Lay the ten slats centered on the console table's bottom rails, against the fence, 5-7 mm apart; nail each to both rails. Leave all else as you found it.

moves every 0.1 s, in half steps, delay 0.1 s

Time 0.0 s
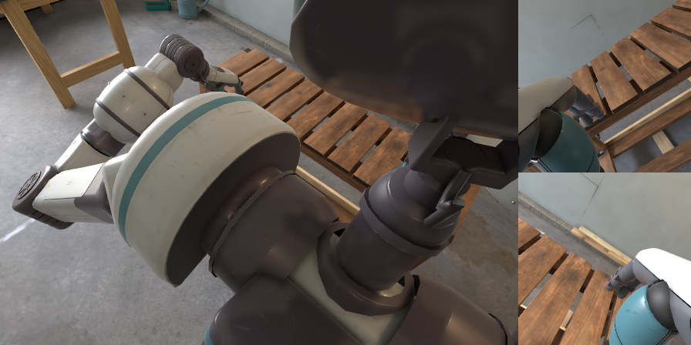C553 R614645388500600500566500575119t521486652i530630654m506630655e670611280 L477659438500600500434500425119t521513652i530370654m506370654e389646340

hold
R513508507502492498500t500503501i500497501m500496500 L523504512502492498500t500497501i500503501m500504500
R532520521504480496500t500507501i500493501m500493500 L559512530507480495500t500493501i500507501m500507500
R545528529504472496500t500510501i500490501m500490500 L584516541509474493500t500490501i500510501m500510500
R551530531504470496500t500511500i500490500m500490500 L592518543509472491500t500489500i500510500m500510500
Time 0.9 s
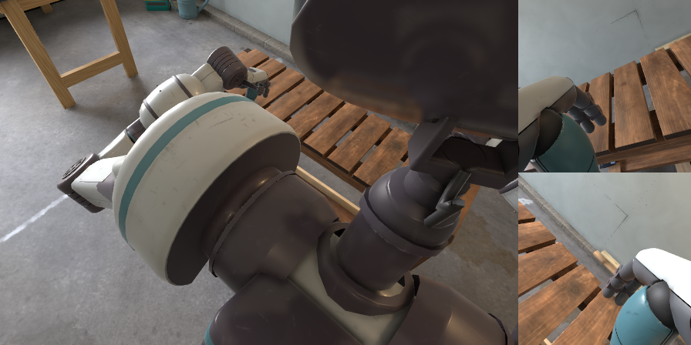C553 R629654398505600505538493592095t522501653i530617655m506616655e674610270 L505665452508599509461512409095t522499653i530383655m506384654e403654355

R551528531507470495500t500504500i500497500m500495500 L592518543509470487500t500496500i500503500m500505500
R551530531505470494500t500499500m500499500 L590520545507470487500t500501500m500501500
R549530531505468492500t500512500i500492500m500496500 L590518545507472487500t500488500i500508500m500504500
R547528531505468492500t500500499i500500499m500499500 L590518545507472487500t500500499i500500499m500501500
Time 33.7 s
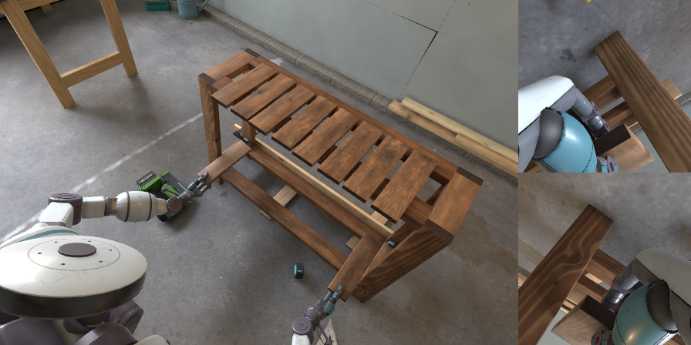C553 R605824343561460569526592530014t521540653i529575653m505574653e529768209 L443824485560459569473409469014t522459653i529424654m506424653e321767395

R545566551496500504500 L545566551
R538556544496500504500 L540556544496498504500
R532548537496502504500 L532548539496498504500
R533540535498502504500e503508573 L530540537
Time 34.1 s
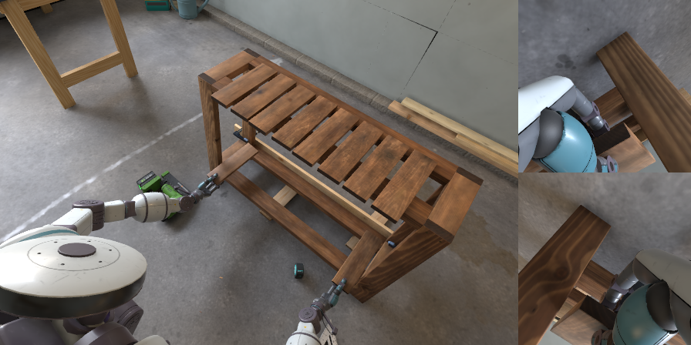C553 R614840355561464570523593527014t522540653i530575654m506575653e527776228 L454840496562463570476407473014t522458653i530424654m506424653e339775395

R529538533498500504500e505504571 L529538533498500502500
R520522520e503502547 L518524520
L505504509498498500500
R502496500
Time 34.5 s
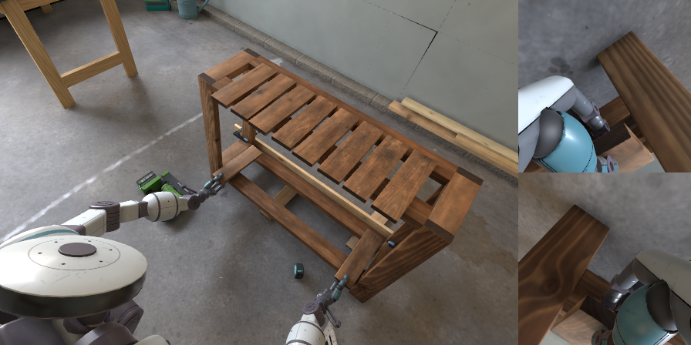C553 R621849363562468571521595524014t522540653i530575654m506575654e528777241 L460850504562467571478406475015t522458653i530424654m506423653e353778396

hold
Lt503471489i499517494m500506498
hold
L500496500502500498500
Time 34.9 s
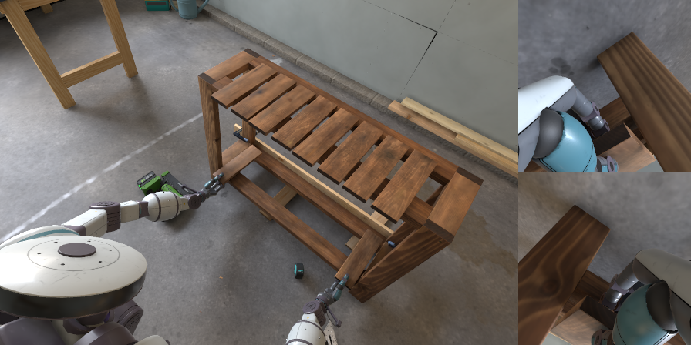C553 R621849363563468571520595524014t522540653i530575654m506575654e528777242 L460850504562468571478405476015t522458653i530424654m506423653e353778395

R498496500502500496500
hold
hold
hold
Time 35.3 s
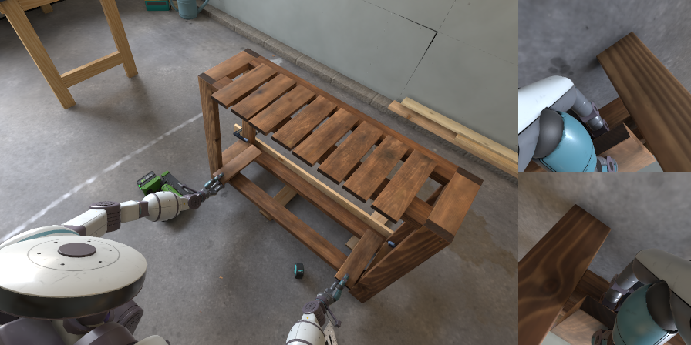C553 R621849363562468571521595524014t522540653i530575654m506575654e528778242 L460849504562467571478405476014t521458653i529424654m505423653e353778395

R500510496494502501500t502528490m501490496 L498510498496494504500e500502496
R501522494486504503500 L498522496491490509500e507510491
R498522496488504501500 L501524494493494507500e509512487
R500514500496502500500 L500516496498498504500e509512487
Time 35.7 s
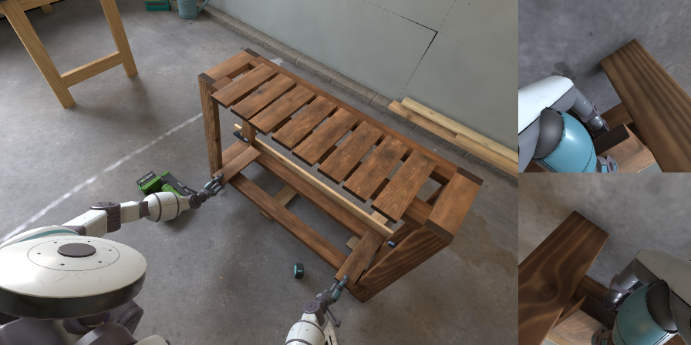C553 R621852362564473572520596519014t522540653i530575654m506575654e527778242 L460852504560472575483404479014t521458653i529424654m505423653e354779395

R500506500 L500508498e505508490
Le502504496
R498498500
hold
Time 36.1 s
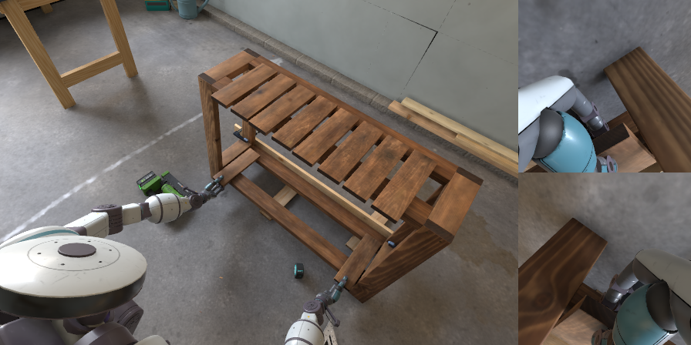C553 R621855362564475572520597516014t522541653i530575654m506575654e527779243 L460855503560475576485403480014t521458653i529424654m505423653e355780393

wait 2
L500496500
L500494500
hold
L500496500
hold
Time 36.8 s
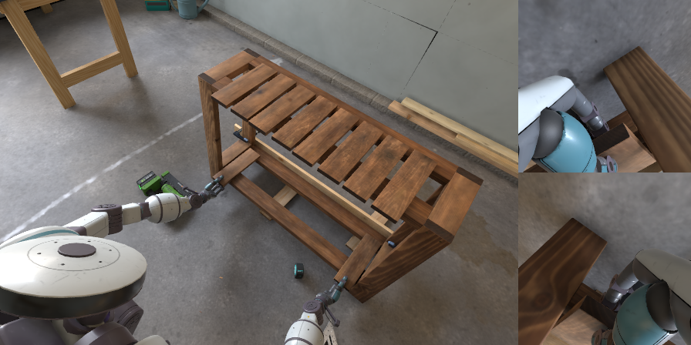C553 R621855362564475572520597516014t522541653i530575654m506575654e527779243 L460855504560475576485403480014t521458653i529424654m505423653e355780393

hold
L500498500500500500500t501484495i500510497m500503499
Lt500498500i500501500m500501500
Lt500501500i500499500m500499500
hold
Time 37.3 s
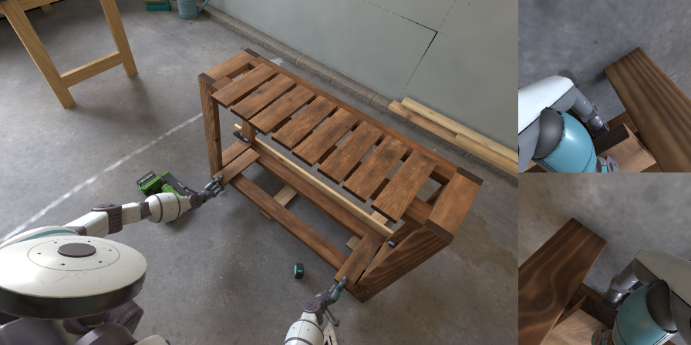C553 R621855362564475572520597516014t522541653i530575654m506575654e526779243 L460855504560476576486403481016t521459653i529423654m505423653e355779394

Lt500500499i500499500m500499500
Lt500501500m500499500
Lt500504500i500496500m500496500
Lt500507500i500494500m500493500
Li500494500m501492501
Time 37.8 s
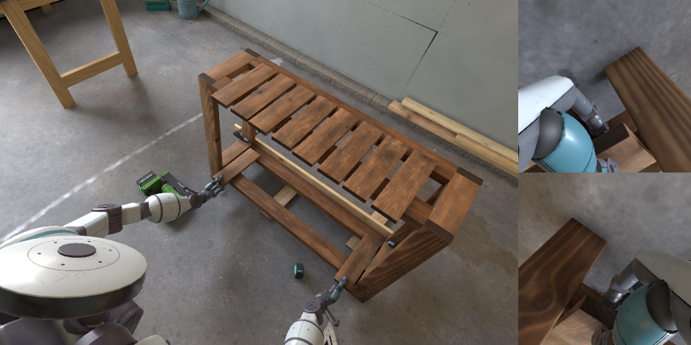C553 R621855362564475572520597516014t522541653i530575654m506575654e526779243 L460855504560475576485403480020t521461653i529421655m505420654e355780394

Li500498500m501497501
Li500501500m500501501
Lt501500500m500503500
Lm500503500
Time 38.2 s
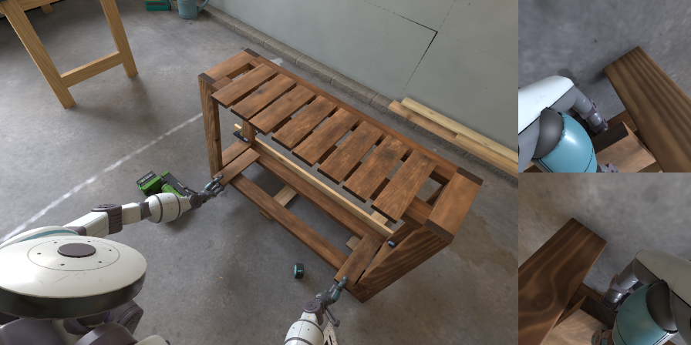C553 R621855362564475572520597516014t522541653i530575654m506575654e526779243 L460855504560475576485403480033t521467653i529415655m506413654e355780394

hold
L491500489
L473498469
L457500451
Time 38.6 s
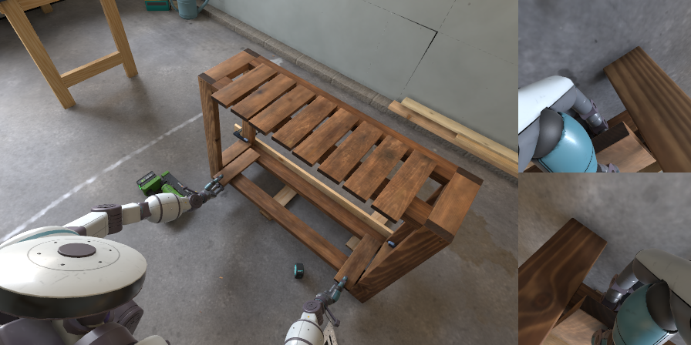C553 R621855362564475572520597516014t522541653i530575654m506575654e526779243 L459855503560475576485403480030t521467653i529416655m506417655e354780393

L449498443
L457494449502498504500
L474482475503492514500
L490476495504486524500
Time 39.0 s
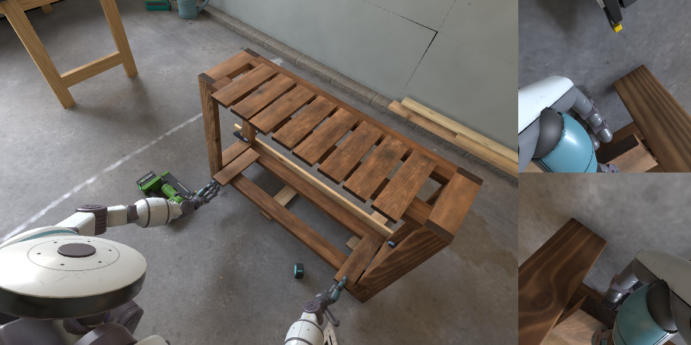C553 R621855362564475572520597516014t522541653i530575654m506575654e526779243 L449854492560476577487403480030t521467653i529416655m506417655e339778392

L496474502505484531500
L498474500505482533500
L496472502505482533500
L498474502503484530500
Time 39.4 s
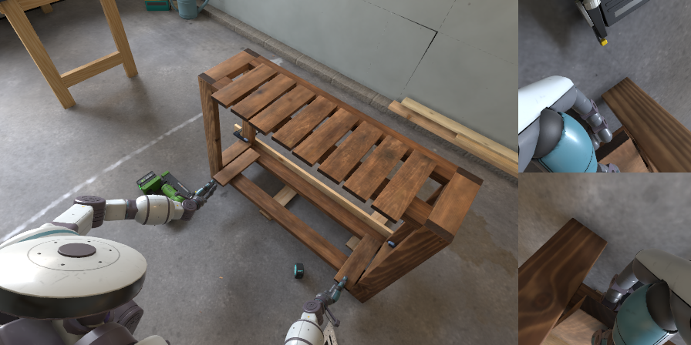C553 R621855362564475572520597516014t522541653i530575654m506575654e527779243 L447850491555486582510403477030t521467653i529416655m506417655e338772398

L500484502502488518500
hold
hold
hold
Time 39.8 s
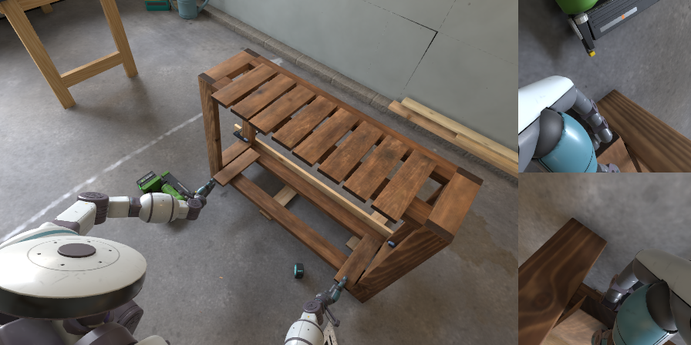C553 R621855362564475572520597516014t522541653i530575654m506575654e526779243 L447847491550493586526406477030t521467653i529416655m506417655e341770400

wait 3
L500500502
hold
Rt501528489i499486496m500489495
hold
hold
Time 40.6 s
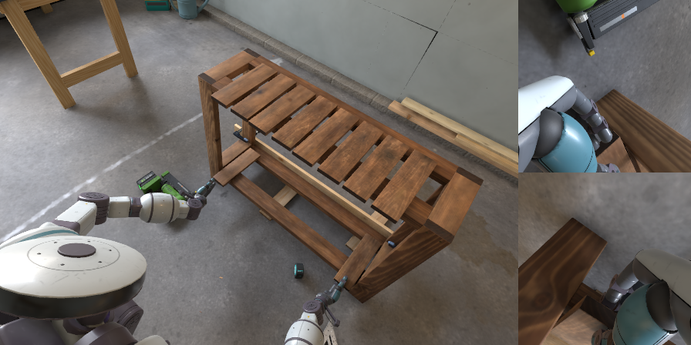C553 R621855362564475572520597516014t522541653i530576654m506575654e527779243 L447847491549492587525406477030t521467653i529416655m506417655e341770400

L505502507
L511504515
L510504517
L507502513
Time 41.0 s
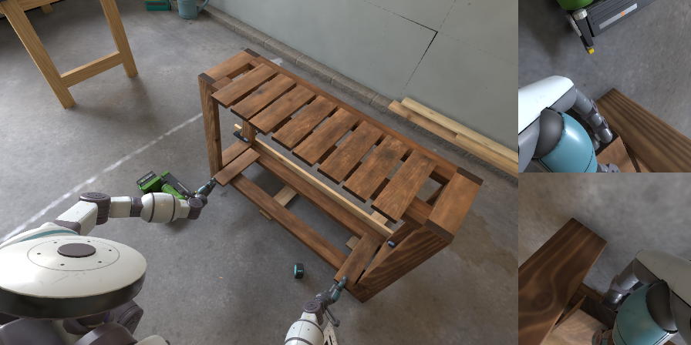C553 R621855362564475572520597516014t521541653i530576654m506575654e527779243 L448847493549492587525406477030t521467653i529416655m506417655e343771400

L513500511
L520500518
L524500524
L523500526
